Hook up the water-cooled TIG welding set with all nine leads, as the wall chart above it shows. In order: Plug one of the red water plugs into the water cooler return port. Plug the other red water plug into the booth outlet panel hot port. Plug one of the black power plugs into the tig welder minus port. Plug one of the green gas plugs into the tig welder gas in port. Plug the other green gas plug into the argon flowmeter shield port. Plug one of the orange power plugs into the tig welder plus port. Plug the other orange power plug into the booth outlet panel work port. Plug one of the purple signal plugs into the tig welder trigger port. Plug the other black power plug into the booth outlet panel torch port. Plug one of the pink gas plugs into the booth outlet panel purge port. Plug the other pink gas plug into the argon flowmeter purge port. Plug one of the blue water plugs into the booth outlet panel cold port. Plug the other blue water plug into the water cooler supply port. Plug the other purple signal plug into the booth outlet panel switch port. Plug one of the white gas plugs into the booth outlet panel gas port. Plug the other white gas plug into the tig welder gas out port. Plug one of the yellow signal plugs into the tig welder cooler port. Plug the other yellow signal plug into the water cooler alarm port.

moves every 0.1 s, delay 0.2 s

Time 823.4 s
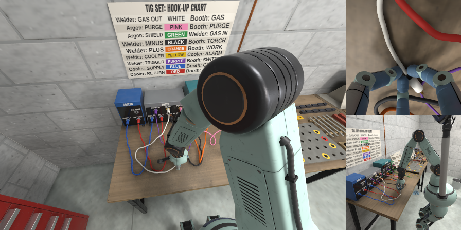C546 R512667321511598513517485597007t500491646i513508647m492504647e527527285 E492546

Rt500504500m506497499
Rt500505500m506497499
Rt500505500m507496499
Rt500506500m506496498
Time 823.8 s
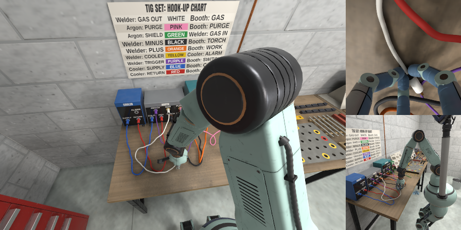C546 R512667321511598514516485597004t500494647i515509647m494504649e527527285 E492546

Rt500506497i493496497m511493494
Rt500517489i480488488m524485482
Rt500526482i469482478m534479469
R500496501t500523485i473485482m531481474
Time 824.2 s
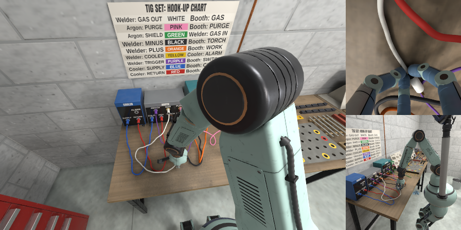C546 R512667321511598514516485597002t500495647i513508646m495504649e527527285 E492546

R500487501t500519489i479488487m526484480
R500483500t500514492i485491491m521487485
R500485500t500510495i490494495m515490490
R500491500t500508497i493496497m512492493
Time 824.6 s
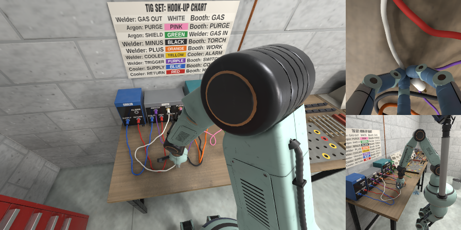C546 R512662321511598514516485597001t500495647i512507646m495504649e529524281 E492546

Rt500508496
hold
Rm513491492
hold
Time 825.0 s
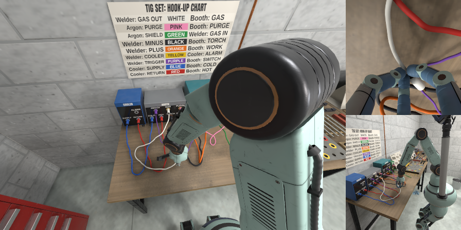C546 R512661321511598514516485597002t500495648i513507647m495505650e531523280 E492546

R500499500
R502491496
R505479491
R510466487
R515456486
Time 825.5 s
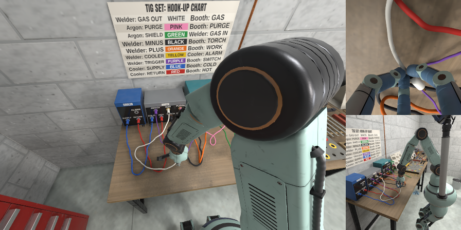C546 R513658319511598514517485597002t500495648i513507647m495505650e533520275 E492546

R521452489499499500500
R526453493
R530455498499496500500
R534457502499491499500
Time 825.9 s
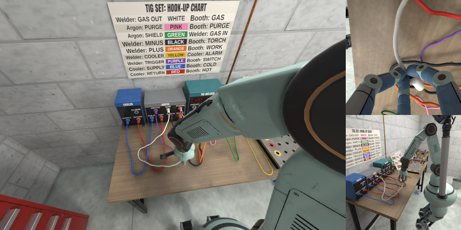C546 R521637314511598514516485598002t500495648i513507647m495504650e547511257 E492546

R538461507499489499500
R541463511499490499500
R543467515500490499500
R544471519500490499500
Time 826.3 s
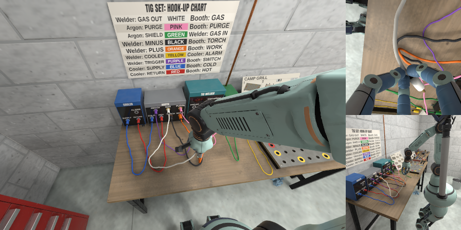C546 R535621316509599514504485599002t500495648i513507647m495504650e555508240 E492546

R545478525499489499500
R544484531499487499500
R542493537499485499500
R540502540500484499500
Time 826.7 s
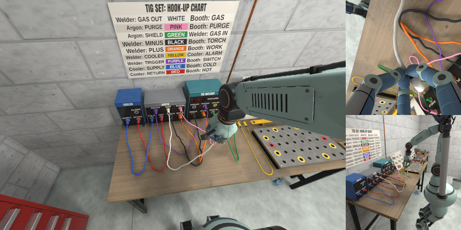C546 R553610324506599515488486598001t500495648i513507647m495504649e553508240 E492546

R535511543500484499500
R531517544500484499500
R527521545500483499500
R524523545500483500500
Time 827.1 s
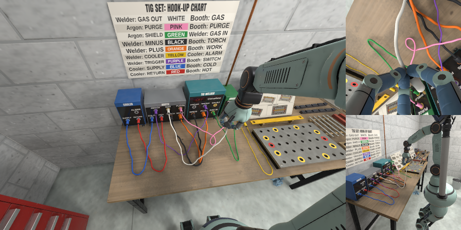C546 R569612341503599514465487593001t500495648i513507647m495504649e555511259 E492546

R519526545500487500500
R514529545
R507532545
R501534545
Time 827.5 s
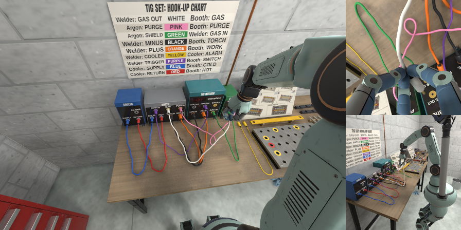C546 R578622361499599513446488584001t500495648i513507647m495504649e560520281 E492546

R497530541
R496522534
R497514525
R498508517
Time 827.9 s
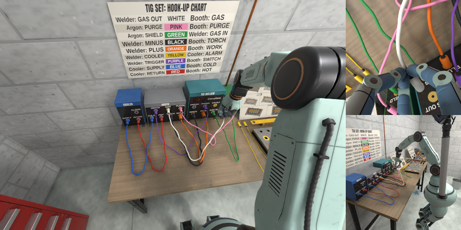C546 R579634378499599513446489584001t500495648i513507647m495504649e563532297 E492546

R499503509
hold
hold
hold
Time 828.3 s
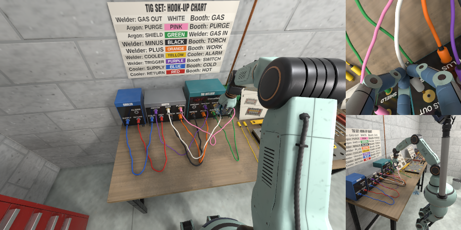C546 R578637385500599514446488584001t500495648i513507647m495504649e563535301 E492546

hold
R500499503498497499500
R499498505495495499500
R499498505
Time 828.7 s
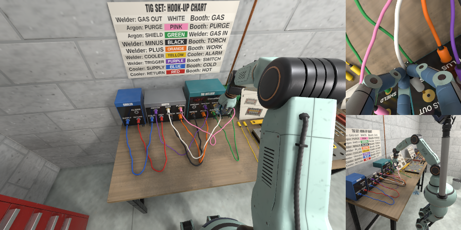C546 R578637385500599514446488583001t500495648i513507647m495504649e563536301 E492546

R500499503499498500500
R500499503500499500500
R500500505
R500501507
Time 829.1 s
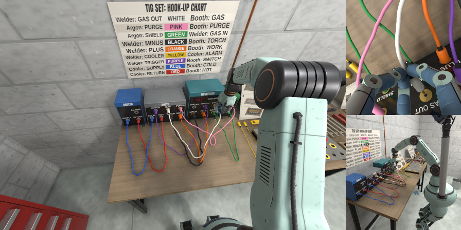C546 R578636387500600510442492581002t500495648i513507647m495504649e563538304 E492546

R500501507
R499500507
R499500506
hold
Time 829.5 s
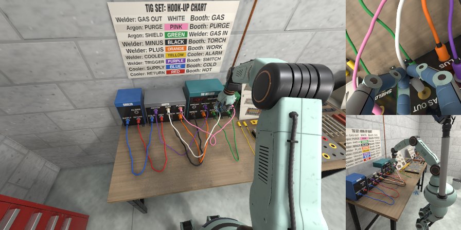C546 R577636389500600510442492581002t500495648i513507647m495504649e563540305 E492546

hold
R499500502
hold
hold
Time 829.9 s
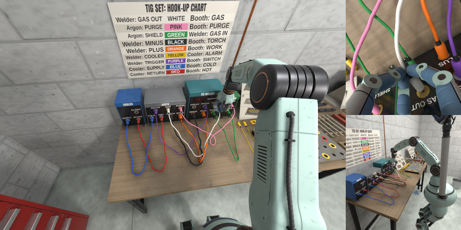C546 R577636390500600509442492581002t500495648i513506647m495504649e563541306 E492546

R499500505
R499500508
R499500510
R499500510
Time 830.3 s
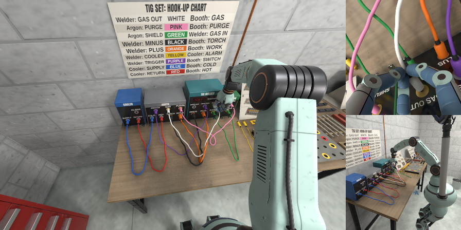C546 R577636392500600509442492581002t500494648i514506647m495503649e563542307 E492546

R498500510
R498501510t500511495i491498496m514493492
R498501509t500512494i489498495m515493491
R499501504t500512494i487499495m517492490
